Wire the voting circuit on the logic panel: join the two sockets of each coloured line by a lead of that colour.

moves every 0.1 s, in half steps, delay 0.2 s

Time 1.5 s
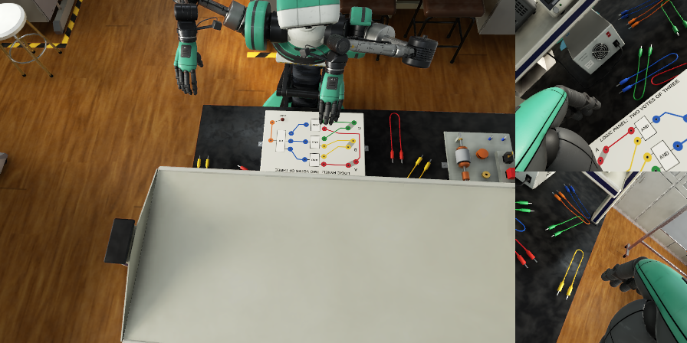C566 R424762455499600500483500402096t515488623i521606624m504606625r487607622l472604602e408756550 L534778429500600500517500599096t515512623i521394624m504394625r487393622l472396602e615762471

hold
Lm500502500
Li498500500m500519499r500511501l500502501
Li496500500m500544485r500542494l502524507
Li495500500m501555462r502563467l506554496
Lm502541456r503550448l507561468
Li498500500m502517469r502523457l505538455
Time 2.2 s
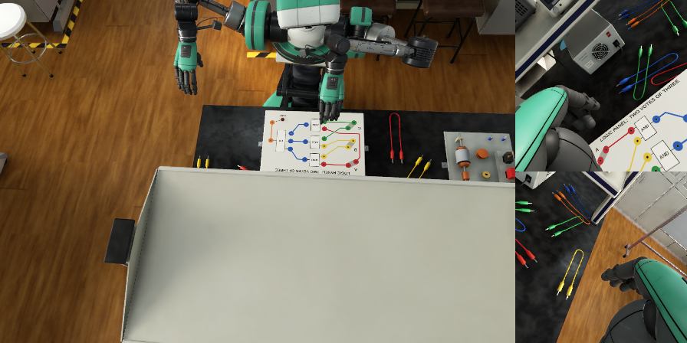C566 R424762455499600500483500402096t515488623i521606624m504606625r487607622l472604602e408756550 L534778429500600500517500599086t515512623i518395624m504428617r487423620l473411608e615762471

Lm501504488l501510466
Lm500501494l500499484
Lm500500496r500500498
Rm500498500 Lr500499496l501500496
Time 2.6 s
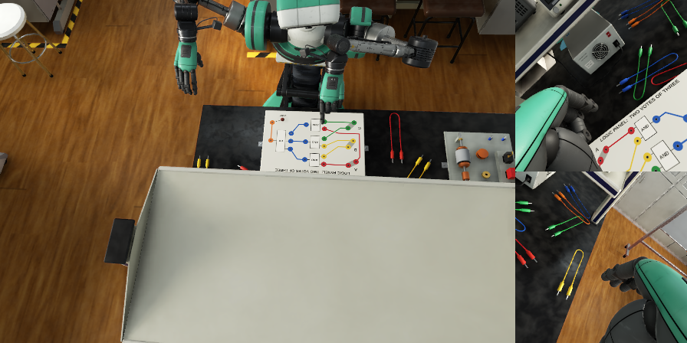C566 R424762455499600500483500402096t515488623i521606624m504606625r487607622l472604602e408756550 L534778429500600500517500599072t515512623i515395624m506456579r490461571l478461564e615762471

Ri498500500m500481499r500489501l500498501
Ri496500500m500456485r500458494l502476507 Lm500500499r500500498
Ri495500500m502445462r502437467l506446496 Lr500500499
Rm502459456r503450448l507439468
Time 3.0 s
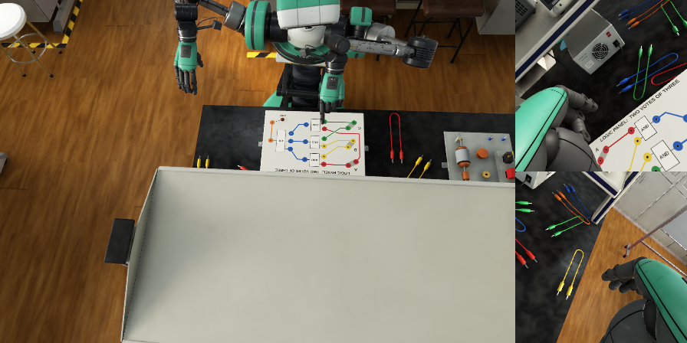C566 R424762455499600500483500402096t515488623i520606624m504594625r487599622l472602603e408756550 L534778429500600500517500599072t515512623i515394624m506456575r490460567l479461559e615762471

Ri498500500m502483469l505462455
Rl501489465
Rm500499494l500500486
Rm500500496r500500495l501500495
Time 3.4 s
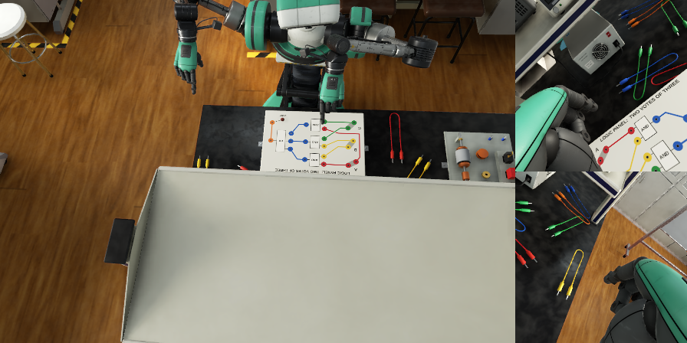C566 R424762455499600500483500402071t515488623i516605624m506544579r490540572l479537570e408756550 L534778429500600500517500599072t515512623i515394624m506456574r490460567l479461559e615762471

R500490503l501501496 L500490503e493512487
R501472506r500501497l500501497e503472510 L499472507e484518475
R502454507497500500500e506450515 L499456507497500500500e477514471
R502448507e508440516 L499448504e470508476
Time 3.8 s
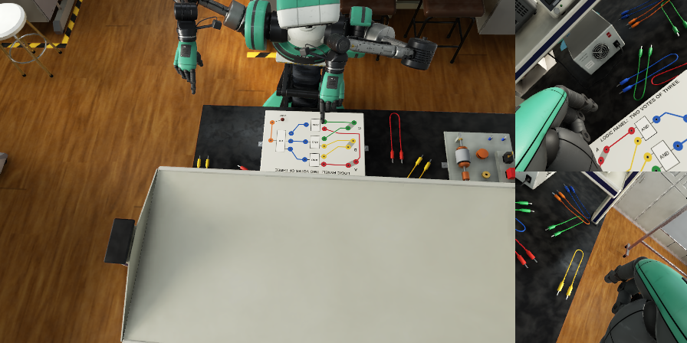C566 R424761455499600500483500402072t515488623i515605624m506544575r490540567l479539560e408756550 L534776430500600499517501599072t515512623i515394624m506456574r490460566l479461559e614763470

R500456503e507440511 L499456502500502500500e468510480
R499470494e505446507 L498470496e471510485
R497488490503500500500e502466501 L498490493503500500500e470524484
R498502493 L499504494e476528486
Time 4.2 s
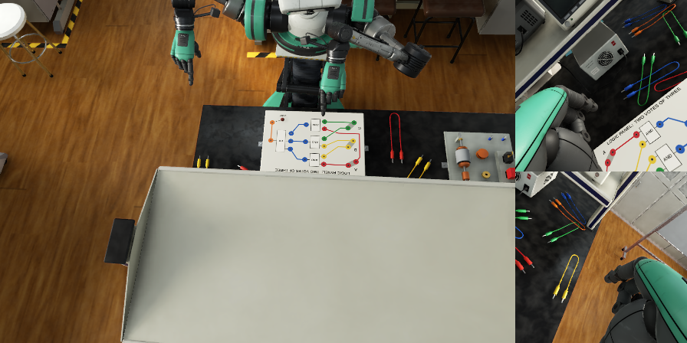C566 R424750456499600498483498402072t515488623i515605624m506544575r490541566l479539560e409744553 L534766431499600498517502598072t515512623i515394624m506456574r490460566l479461559e608765464

L498506496501500498500e486518492
hold
hold
hold
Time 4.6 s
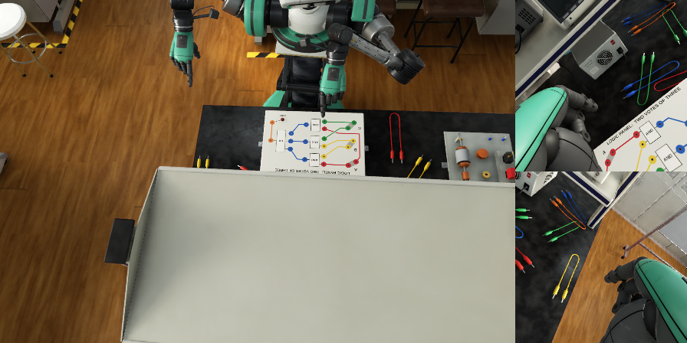C566 R424750455499600500483500402072t515488623i515606624m506544575r490541566l479539560e410740553 L534766429500600500517500599072t515512623i515394624m506456574r490460566l479461559e604770462

R498500503
R483508505500504500500
R461520510500512500500
R440536519501518498500
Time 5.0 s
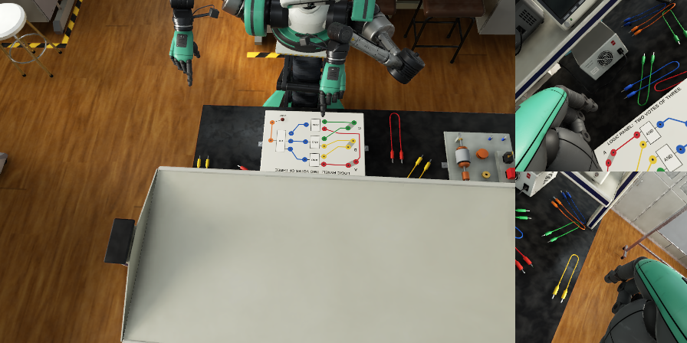C566 R423750455499600500482500402072t515488623i515606624m506544575r490541566l479539560e409740553 L534766429500600499517501599072t515512623i515394624m506456574r490460566l479461559e604770462

R423556526501522496500e473556525
R419576528501524496500e471570528
R427594521504524495500e468584521
R446608511505522497500e468596505
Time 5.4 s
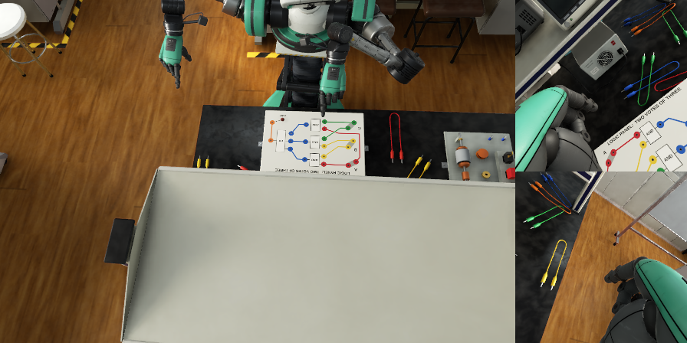C566 R410760460502600500469500405072t515488623i515606624m506544575r490541566l479539560e405748557 L534766429500600499517500599072t515512623i515394624m506456574r490460566l479461559e604770462

R472618496505516497500e472604491
R502618478504510498500e478608473
R534608460502504501500e486600456
R562590450499498504500e495590442
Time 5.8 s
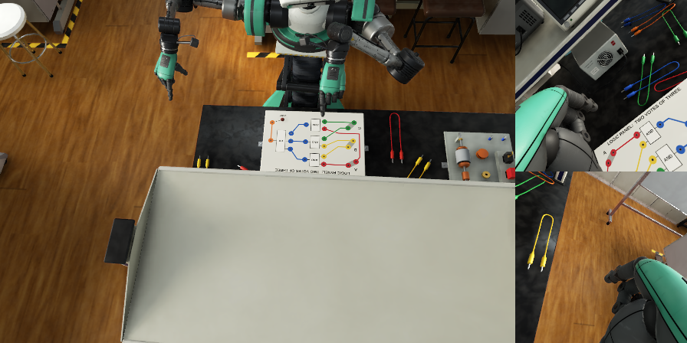C566 R400782461506600502456504410072t515488623i515606624m506544575r490541566l479539560e399768559 L534766430500600499517501599072t515512623i515394624m506456574r490460566l479461559e604770462

R586564443494492508500e503576428
R597548442493488509500e508566422
R599524443490486510500e513546426
R593512453490486510500e515532433
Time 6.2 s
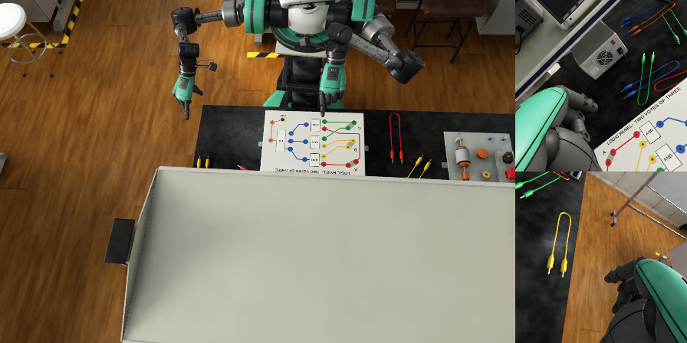C566 R413800450502600500458501409072t515488623i515606624m506544575r490541566l479539560e397787547 L534766429500600499517500599072t515512623i515394624m506456574r490460566l479461559e604770462

R577502467488488509500e514522450
R556498481491492505500e510512465
R531498489495496503500e505504481
R511500496e503502490
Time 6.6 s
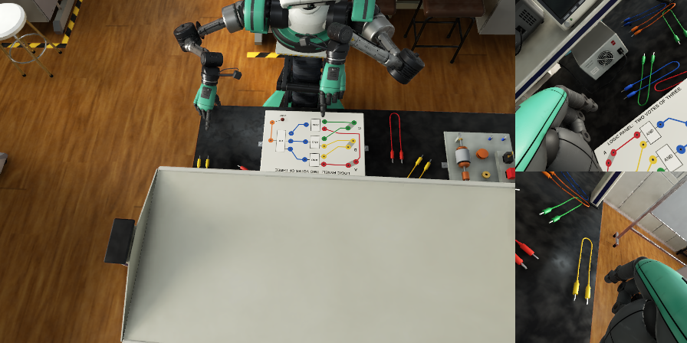C566 R431802441496600492467491406072t515488623i515606624m506544575r490541566l479539560e400795533 L534766429500600499517501599072t515512623i515394624m506456574r490460566l479461559e604770462

hold
hold
hold
hold
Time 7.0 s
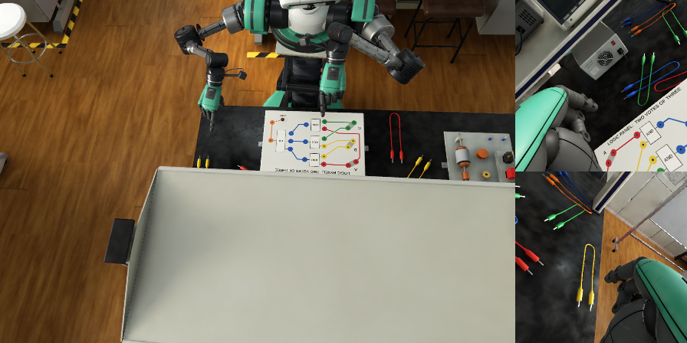C566 R433802440495599491468490406072t515488623i515606624m506544575r490541566l479539560e401796530 L534766429500600499517501599072t515512623i515394624m506456574r490460566l479461559e604770462

R504510485t500504501i500497501 L498518496501496506500t500496501i500503501e518502506
R509522469501502498500t500509502i500491502 L496538492499490512500t500491502i500509502e531506512
R518538448504506498500t500511501i500489501 L492566484498484519500t500489501i500511501e543516516
R524550430504508498500t500513500i500488500 L488590480500480526500t500487500i500512500e548536517
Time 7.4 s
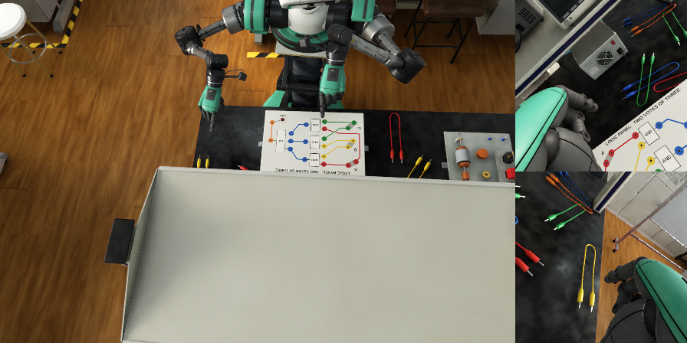C566 R433804438495599491468490406069t515490624i515604624m506544575r490541566l479539560e401796529 L533768429498600499515501599069t515510624i515396624m506456574r490460566l479461559e605770462

R529564411505508497500t500510500i500489500 L486614476500476533500t500490500i500511500
R532570401505508497500t500511500i500488500 L483624474499474537500t500489500i500512500
R536574396505510497500t500513500i500487500 L480632474499472537500t500487500i500513500
R535574398504510498500t500512500i500488500 L481628475499472537500t500488500i500512500
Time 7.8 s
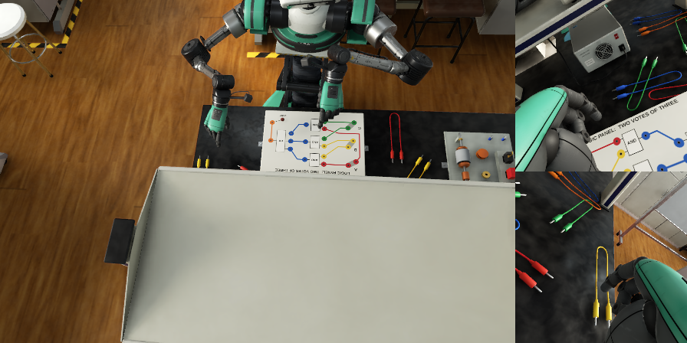C566 R438815422498600496463495407046t515505625i515588625m506544575r490541566l479539560e408802516 L530788424479598496499504600046t515495625i515412625m506456574r490460566l479461559e614777466

R531570410504510498500t500510500i500488500 L483618479498474534500t500490500i500511500
R525562426503508500500t500509500i500488500 L484602482498478529500t500492500i500505500
R516552454t500509500i500495500 L487578487498482522500t500502500i500501500
R505544481498502499500t500509500i500495500 L492554491499488514500t501489498i501514497m500500499r500500498l500500499
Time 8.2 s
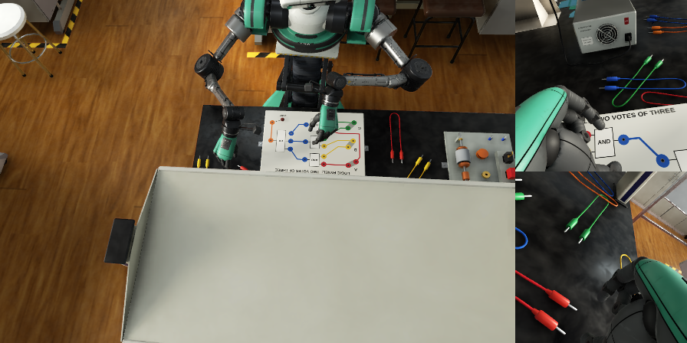C566 R445830402500600500456500410024t515519625i516572626m506544575r490541566l479539560e422807500 L525814419456589489480502598025t515481625i516427625m506456574r490460566l479461559e620794470

R500526497t500505499i500493499m500500499r500500499 L495526496498494509500t500498500i500502500m500500501r500500499l500500501
R499508502t502520493i503475492m500500497r500500497l500500498 Lt501486497i501512497m500500499l500499500
Rt500505499i500495499m500500499r500500499l501500500 Lt499502500i499494501m500500501r500500501l500500501
Rt501518494i502486494m500500498r500500498l501500499 Li499495501
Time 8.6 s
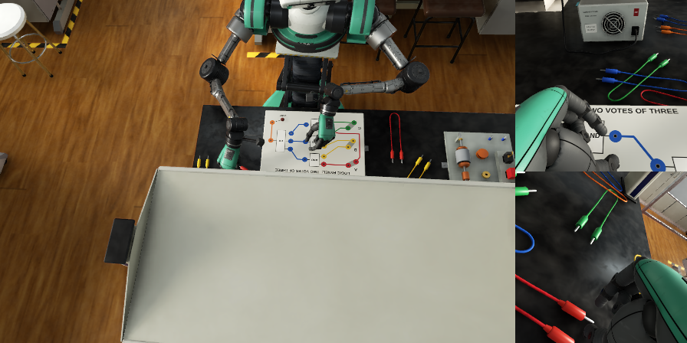C566 R446838398500600500455500411010t515528624i516563625m506544574r490541566l479539559e427809497 L523823417449584485473501596015t516475624i516434625m506457574r490460565l479461559e620801473

R501500498t499491503i498513504m500500502r500500502l500500501
R507502498l500500501
R515504494
R523508490500498500500
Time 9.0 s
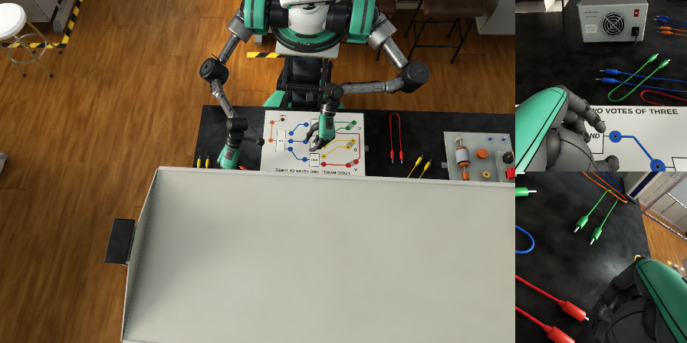C566 R446838398500600500455500411000t516536622i516557623m506544573r490540565l479539559e427809497 L523823417449584485473501596018t515476624i515430625m506457575r490460566l478461560e621801473

R528512487
R527514488
R521516493
R512520497
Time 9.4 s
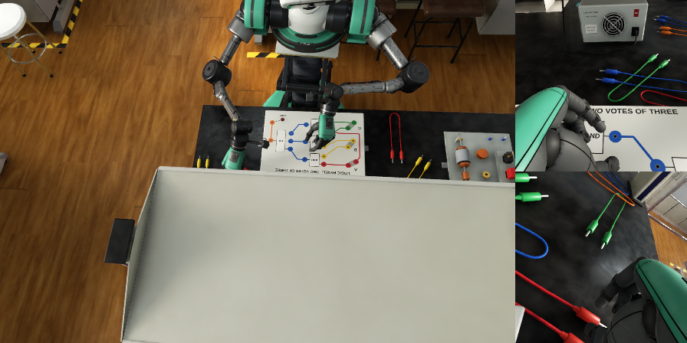C566 R451840395500600500456500410010t515529624i515564625m506544575r490541566l479539560e430810495 L523823417449584485473501596019t515477624i515430625m506457575r490460566l478461560e621801473

R504524501
R500522500
R500518500
R502514501
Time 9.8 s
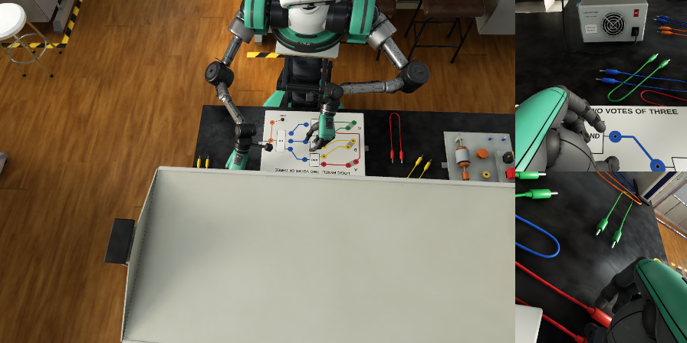C566 R453844395500600500456500410010t515529624i515564625m506544575r490541566l479539560e432812494 L523823417449584485473501596019t515477624i515430625m506457575r490460566l478461560e620801473

R500514503i500503500
hold
hold
Rt500502500i500501500
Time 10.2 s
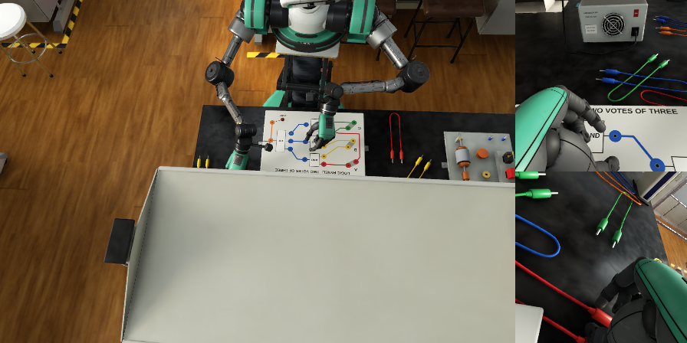C566 R453844395500600499456499410010t515529624i515563625m506544575r490541566l479539560e432812495 L523823417449584485473501596019t515477624i515430625m506457575r490460566l478461560e620801473

R500512500t501509498i501492498m500500498r500500498l500500498
R500506500t501516496i502485496m500500497r500500497
R500502500i502487496m500500497l501500497e494494501
Rt501510497i501493498m500500497r500500497
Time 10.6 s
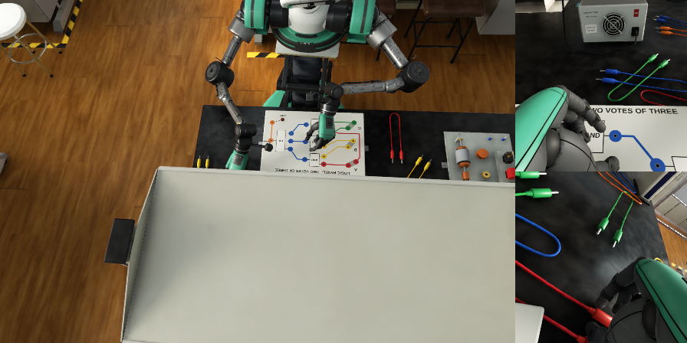C566 R453844395500600500456500410005t515532624i516560624m506544573r490541565l479539559e432812495 L523823417449584485473501596019t515477624i515430625m506457575r490460566l478461560e621801473

Rt501508498m500500497r500500497l501501497 L500500500
R497498500m500500497
Rm500500497r500500497l500500498
R498498499i501492498m500500497l500500498
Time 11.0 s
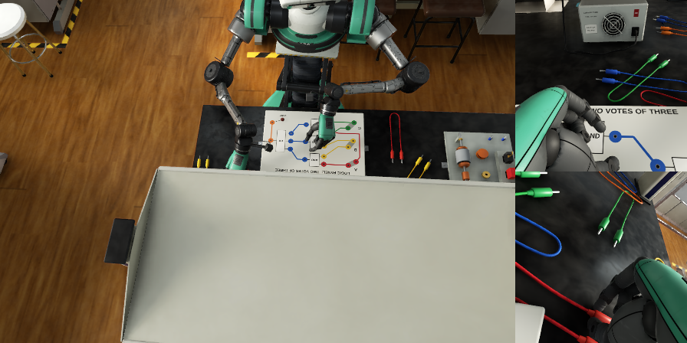C566 R453845395500600500456500410001t515535623i516558624m506544570r490540562l479540555e432811494 L523823417449584485473501596019t515477624i515430625m506457575r490460566l478461560e621801473

R500498500m500500497r499500497l500500498
hold
Rt501509497i501491497m500500497r500501498l500501498
hold
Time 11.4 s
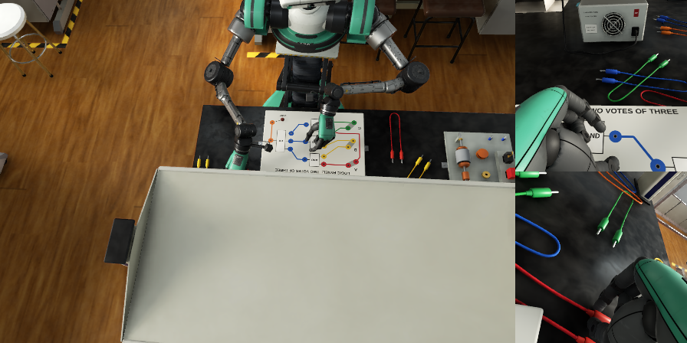C566 R453844395500600500456500410001t515535623i516558624m506544566r490540559l479540553e432811494 L523823417449584485473501596019t515477624i515430625m506457575r490460566l478461560e621801473

hold
R500486500t501512497i502489496m500501499r499501499l500501499
R499472502t501513496i502487495
R499458504500498500500t501514496r499501499
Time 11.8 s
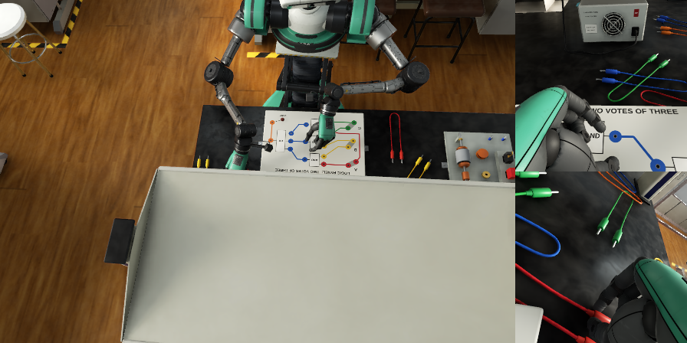C566 R453844395500600500456500410000t515536623i516558624m506544564r490541557l479541551e432811494 L523823417449584485473501596019t515477624i515430625m506457575r490460566l478461560e621801473

R498452506i503486495r500502499
R493440512500498497500
R488428519498496496500
R485414526498494493500
